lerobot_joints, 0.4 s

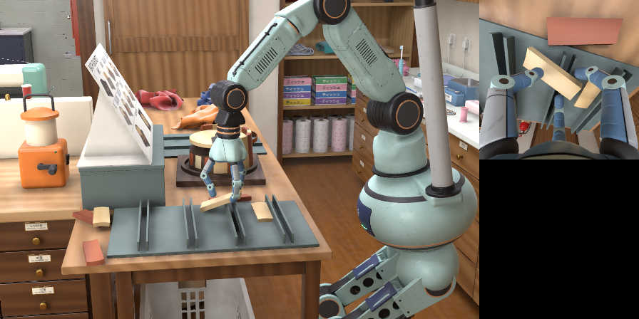R joints -23 22 102 -4 44 -145, 436 193 58, 2 3 -100, -99 17 -2, 57, tips 0 -36 146, 32 18 146, -32 19 146. Torso joints 180. Base. Camera 464 1737 633, -4 -95 -30, -100 4 0
{"j1.pos": -22.7, "j2.pos": 21.6, "j3.pos": 102.4, "j4.pos": -4.3, "j5.pos": 44.4, "j6.pos": -145.2, "grip.pos": 40, "thumb_x.pos": 0.0, "thumb_y.pos": -36.2, "thumb_z.pos": 146.4, "index_x.pos": 31.6, "index_y.pos": 18.4, "index_z.pos": 146.3, "middle_x.pos": -31.8, "middle_y.pos": 18.7, "middle_z.pos": 146.2, "t1.pos": 180.0, "forward.pos": 0.0, "left.pos": 0.0, "turn_left.pos": 0.0}

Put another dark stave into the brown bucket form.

{"j1.pos": -21.4, "j2.pos": 17.4, "j3.pos": 105.5, "j4.pos": -7.4, "j5.pos": 43.3, "j6.pos": -131.8, "grip.pos": 80, "thumb_x.pos": 0.0, "thumb_y.pos": -69.4, "thumb_z.pos": 146.5, "index_x.pos": 59.7, "index_y.pos": 34.3, "index_z.pos": 146.3, "middle_x.pos": -60.0, "middle_y.pos": 34.6, "middle_z.pos": 146.3, "t1.pos": 180.0, "forward.pos": -0.1, "left.pos": 0.2, "turn_left.pos": 0.0}
